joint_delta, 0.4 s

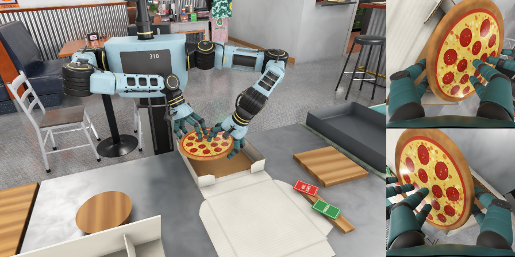R joints 93 -6 -103 115 -121 67 75, 276 173 114, 28 37 -88, -52 -72 -47, 76, tips 18 -47 131, 19 46 131, -19 46 131, -19 -47 131. L joints 61 80 -70 113 -70 86 -95, 353 277 115, -27 -38 -88, -52 -72 47, 77, tips 19 47 131, 19 -46 131, -19 -46 131, -19 47 131. Torso joints 686. Base. Camera 1107 178 622, -87 0 -50, 2 100 -5

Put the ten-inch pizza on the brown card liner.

R490449504451515465425499t500499500i500498500m500495501r500499500 L467640489552541442470485t500500500i500504500m500502500r500500500 B500500500
